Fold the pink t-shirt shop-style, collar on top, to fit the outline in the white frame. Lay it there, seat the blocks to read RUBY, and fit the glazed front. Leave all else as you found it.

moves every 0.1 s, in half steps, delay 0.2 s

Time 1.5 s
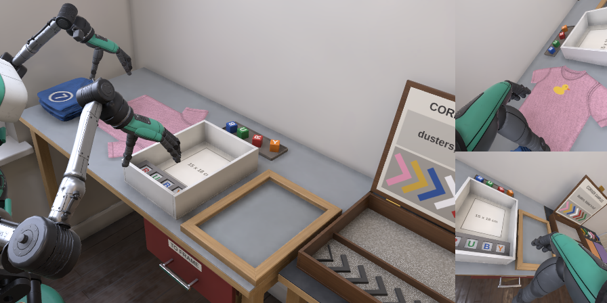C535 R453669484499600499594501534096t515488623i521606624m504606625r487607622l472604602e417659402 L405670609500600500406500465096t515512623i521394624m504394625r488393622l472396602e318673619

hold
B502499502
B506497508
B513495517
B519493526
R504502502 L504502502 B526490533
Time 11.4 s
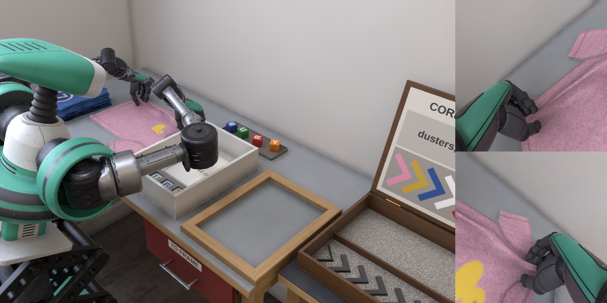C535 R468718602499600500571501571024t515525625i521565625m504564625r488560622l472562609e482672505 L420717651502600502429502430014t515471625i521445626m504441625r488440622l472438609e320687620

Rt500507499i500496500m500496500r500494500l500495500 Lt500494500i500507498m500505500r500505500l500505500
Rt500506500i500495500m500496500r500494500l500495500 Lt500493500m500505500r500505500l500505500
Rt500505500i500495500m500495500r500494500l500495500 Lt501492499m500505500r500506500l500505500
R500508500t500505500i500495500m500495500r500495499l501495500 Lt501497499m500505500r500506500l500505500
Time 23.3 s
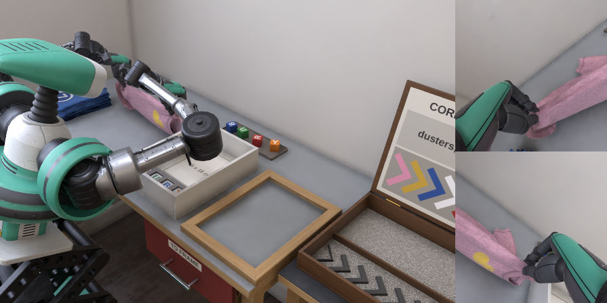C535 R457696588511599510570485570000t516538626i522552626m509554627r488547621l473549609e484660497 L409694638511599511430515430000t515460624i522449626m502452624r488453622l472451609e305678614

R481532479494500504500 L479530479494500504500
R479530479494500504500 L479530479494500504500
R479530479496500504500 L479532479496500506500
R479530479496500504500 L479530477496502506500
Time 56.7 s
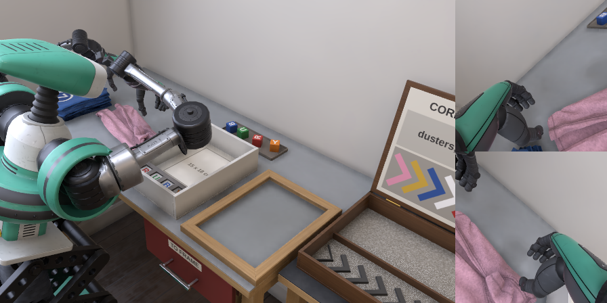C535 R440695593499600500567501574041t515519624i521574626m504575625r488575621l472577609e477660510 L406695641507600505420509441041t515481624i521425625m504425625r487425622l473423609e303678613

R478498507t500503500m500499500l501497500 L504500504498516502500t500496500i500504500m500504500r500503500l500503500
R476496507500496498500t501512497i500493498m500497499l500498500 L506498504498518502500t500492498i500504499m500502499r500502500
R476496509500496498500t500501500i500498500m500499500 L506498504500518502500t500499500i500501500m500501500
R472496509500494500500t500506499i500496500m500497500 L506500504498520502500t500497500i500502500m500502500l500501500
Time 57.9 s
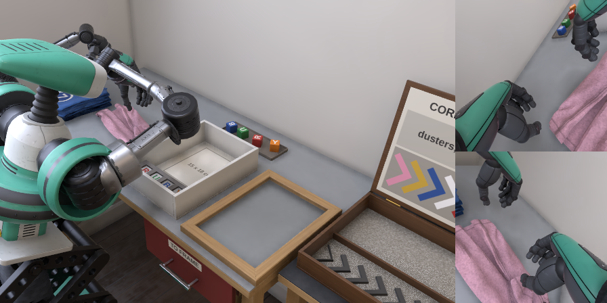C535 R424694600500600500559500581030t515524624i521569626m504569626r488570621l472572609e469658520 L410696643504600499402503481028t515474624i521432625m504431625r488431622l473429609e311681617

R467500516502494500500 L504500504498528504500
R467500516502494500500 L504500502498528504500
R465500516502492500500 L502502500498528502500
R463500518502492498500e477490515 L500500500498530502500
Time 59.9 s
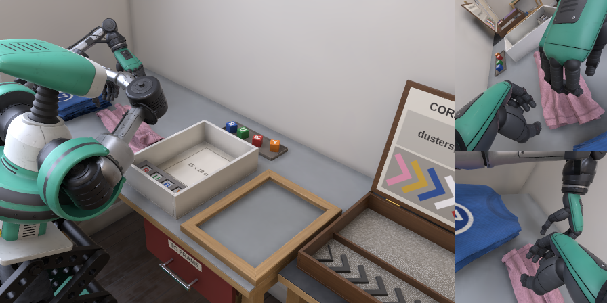C535 R394701619503600505537494593030t515524624i521569626m504569626r488570621l472572609e445654534 L411700641495600495429500571028t515475624i521432625m504431625r488431622l473429609e336687623

R490522509502498500500 L500512494498520502500
R492522508502498500500e494518508 L498520492498518502500
R492522508502498500500e496524508 L497526490498516502500
R494520508e494520508 L497530490500514502500
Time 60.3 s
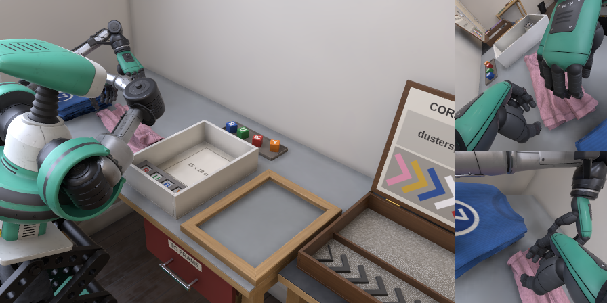C535 R392705621503600506536493593030t515524624i521569626m504569626r488570621l472572609e444657536 L411702640494600495440500580028t515475624i521432625m504431625r488431622l473429609e339688623

R496516508e496514504 L498526492500514502500
R498510504 L498516494
hold
hold
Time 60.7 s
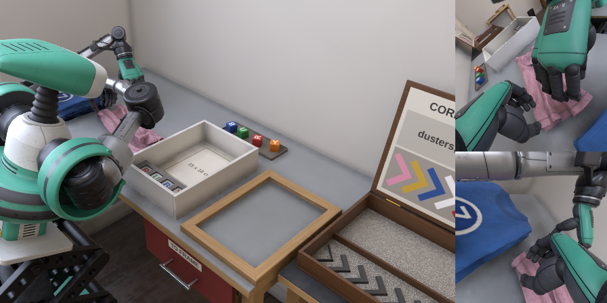C535 R391709622503600507535493593030t515524624i521569626m504569626r488570621l472572609e443660537 L410708639492600496448500585028t515475624i521432625m504431625r488431622l473429609e340689623

hold
R500504500500498500500 L496502496
R498508502498498500500 L492506492
R498514502 L489512491
R498516502498500502500 L490514493498500498500
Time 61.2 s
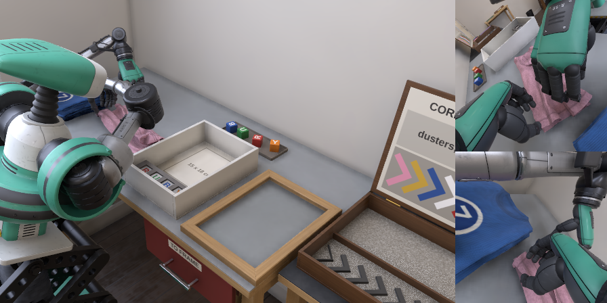C535 R391710622503600506535493594030t515524624i521569626m504569626r488570621l472572609e443661537 L410708638492600496447500585028t515475624i521432625m504431625r488431622l473429609e338690622

R500518500 L494516494
R500516500 L498518496
R500514500 L500518498
R500512500 L498516498
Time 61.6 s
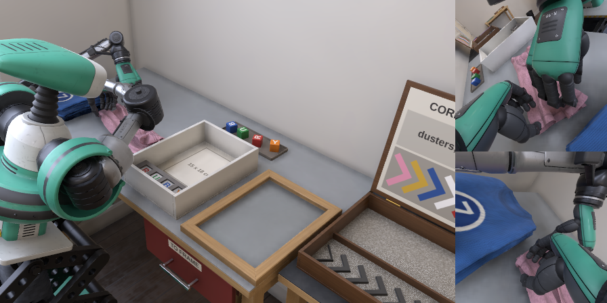C535 R391713623502600505535494594030t515524624i521569626m504569626r488570621l472572609e443662538 L408711637493600495447501585028t515475624i521432625m504431625r488431622l473429609e336691622

R500508498 L498510498
hold
L500500500
hold
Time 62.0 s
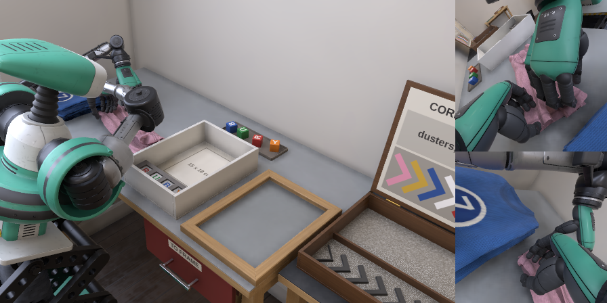C535 R391715623502600505535494594030t515524624i521569626m504569626r488570621l472572609e443663538 L408714637493600495447501585028t515475624i521432625m504431625r488431622l473429609e335692622

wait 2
R500500500
R500502500 L500500498
R500504500 L500504498
R500504500 L500506500
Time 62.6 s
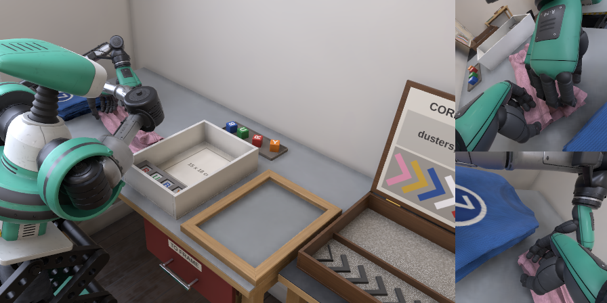C535 R391715623502600505535494594030t515524624i521569626m504569626r488570621l472572609e443663538 L408714637493600495447501585028t515475624i521432625m504431625r488431622l473429609e335692622

R500504500 L500506500
R498506500 L500504500
R498506500 L498504498
R500504500 L498506500
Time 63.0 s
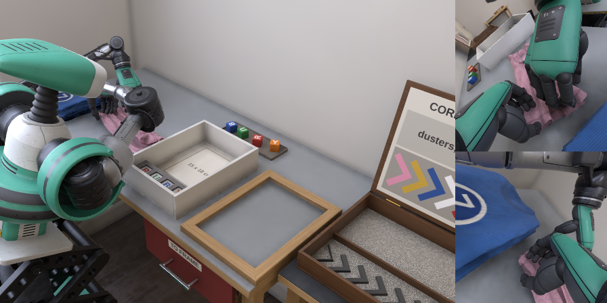C535 R391716623502600505535494594030t515524624i521569626m504569626r488570621l472572609e443663538 L408716637493600495447501585028t515475624i521432625m504431625r488431622l473429609e335693622

R500504500 L500506500
R500506500 L500506500m500500501
R500504500
hold
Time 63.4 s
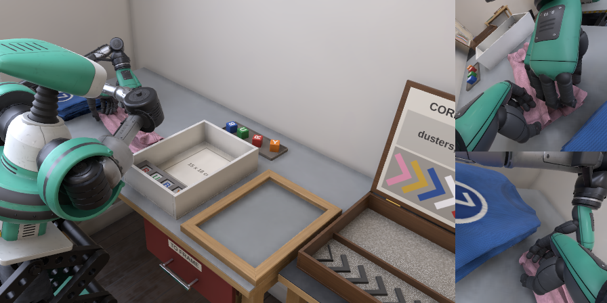C535 R391717623502600506535494594030t515524624i521569626m504569625r488570621l472572609e443664538 L408716637493600495447501585028t515475624i521432625m504432625r488431622l473429609e334693621

R500504500 Lr500501500
Li500499500
Lt501500500
Lm500499501
Rm500501500
Rt500502500i500499500m500499500r500499500l500499500 Lt500499500m500500501r500501500l500501500
Rt500505500i500495500m500495500r500495500l500495500 Lt500495500i500504500m500504500r500505500l500505500
Rt500505500 Lm500505500
Rt500505500i500494500m500495500r500495500l500494500 Lt500495500i500504500r500505500l500505500
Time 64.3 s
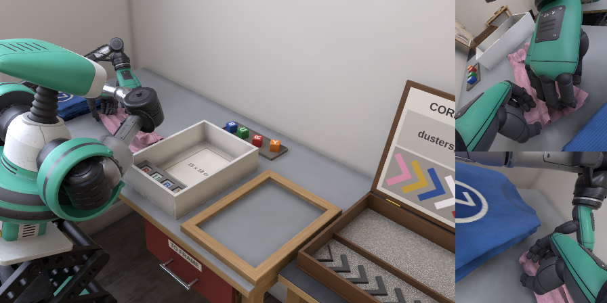C535 R391717623502600506535494594026t515526624i521568626m504568625r488568621l472570610e443664538 L408716636494600495447501585026t515473624i521433625m504433625r488434622l472431609e334693621

Rt500504500i500494500m500495500r500495500l500494500 Lt500496500i500505500m500504500r500505500l500505500
Rt500504500i500494500m500495500r500495500l501494500 Lt500496500m500504500r500505500l500505500
Rt500504500i500494500m500495500r500495500l501494500 Lt500495500i500505500m500504501r500505500l500505500
R500506500t500504500i500493499m500495500r500495500l500494500 Lt499495500i500505500m500504501r500505500l500505500
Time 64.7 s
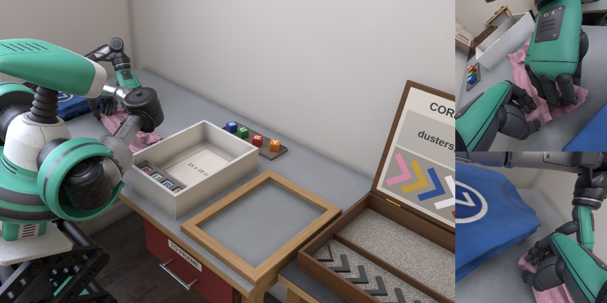C535 R391717623502600506535494594014t515532624i521561626m504562625r488561621l472562610e443664538 L408716636494600495447501585015t516468625i521438625m504439625r488440622l472438609e334693621

Rt500505500i500493499m500495500r500495500l500494500 Lt499495500i500506500m500504500r500505500l500505500
Rt500505500i500493500m500495500r500495500l500494500 Lt499494500i500506500m500505500r500505500l500505500
Rt500505500m500495500r500495500l500494500 Lt499494500i500507500m500505500r500505500l500505500
Rt500506499i500492498m500495500r500495500l500494499 Lt499493499i500508499m500505500r500506500l500505500
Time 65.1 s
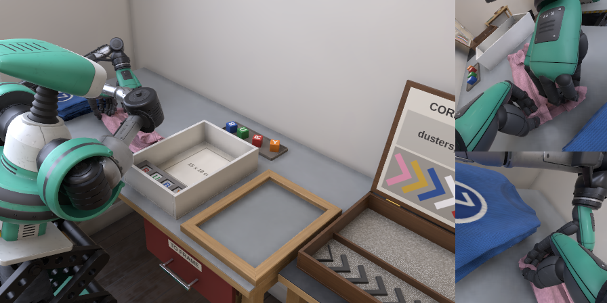C535 R391717623502600506535494594004t515537625i521555626m504556625r488555622l472555610e443664538 L408716636494600495447501585007t516464625i521443626m504443625r487446622l472444609e334693621

R500506498t500507500m500495500r500495500 Lt499492499i500509498m500506500r500506500l500505500
Ri500496499m500494500r500495500 Lt499496499m500506500
Rt501513495i499492497m500497498 Lt499493498m500501499r500502499
Rt503528488i497482493m501492496 Lt501476491i498513495m500505497
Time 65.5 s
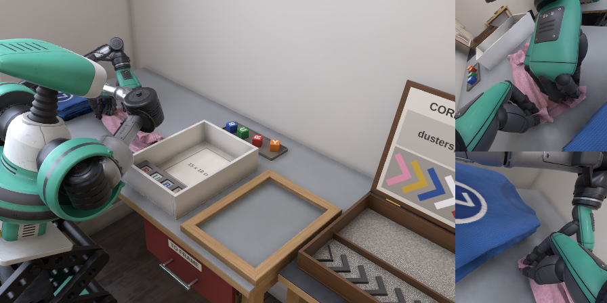C535 R391717623502600506535494594000t515538626i522552626m504553626r487549622l472549609e443664538 L408716636494600495447501585002t516464626i522448626m504447626r487453622l472450609e334693621

R498506500t505541478i496475488m501488494 L500506502t503463483i497520491m501509495
Rt505542476m501488494 Lt505456476i497525488m501511494
hold
Ri495475487
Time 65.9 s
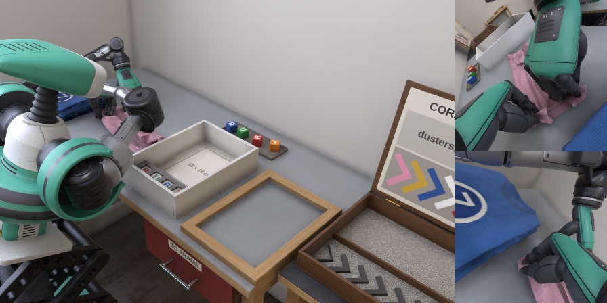C535 R391717623502600506535494594000t515540625i523551626m503550625r488547622l472549609e443664538 L408716636493600495447501585000t516461626i522448626m505449625r487453621l472451609e334693621

hold
hold
R502506500
hold
L500506500
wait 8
L500506502
hold
hold
R502498500 L500498500500500502500
R502490498 L502490500502500502500
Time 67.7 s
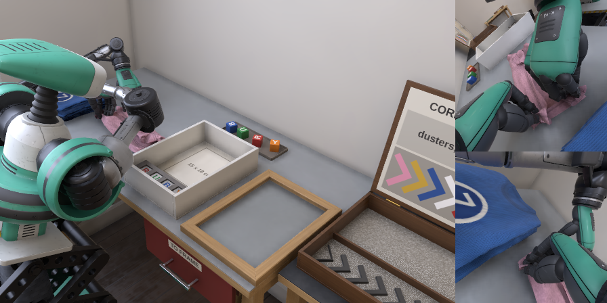C535 R391717623502600506535494594000t515541625i522552626m503550625r488547622l472549609e443664538 L408716636493600495447501585000t516461625i521448626m505449625r487453621l472451609e334693621

R504480498500502500500 L502482498
R504474496502502502500t506540477 L504474496504498502500
R504470494502502502500 L504470494
R504470492502502502500 L506468494504500504500
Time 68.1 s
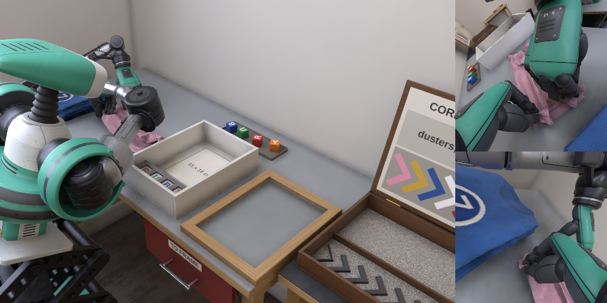C535 R391714623501600506535494593000t514541625i522552626m503550625r488547622l472549609e444662537 L408713636492600496447499585000t516461625i521448626m505449624r487453621l472451609e335692622

R508468492500504502500 L506468492504500504500
R508468492 L508468492e506480504
R507468488500502502500 L507468490502498502500e502474504
R509468486502502502500 L507470488504498502500e504476504
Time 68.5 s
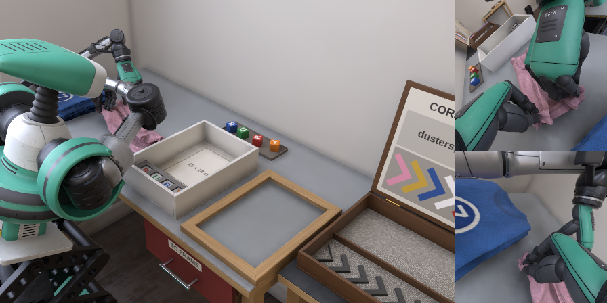C535 R393708621500600507537494593000t514541625i522552626m503550625r488547622l472549609e445659536 L409707635490600499447496584000t516461625i521448626m505450624r487453621l472451609e337689622

R511470485502504502500 L509472484
R511474483500502502500 L511474483502500502500
R511476483500502502500 L511476483502500502500
R513478483500502502500e517480485 L511478485502498502500e508484504
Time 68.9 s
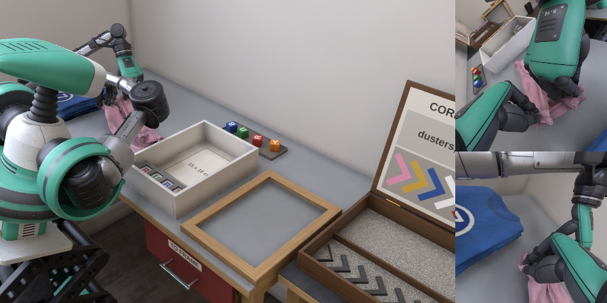C535 R394702618499600508539493592000t514541625i522552626m503550625r488547622l472549609e448657534 L411701632489599501446493584000t516461625i521448626m505450624r487453621l472451609e339686623

R511482485500502502500e513476485 L511480485502498502500e504480504
R507484488e509476486 L507484488e502484502
R504490492e506486492 L506490492e502492500
Re500494498 L502496496
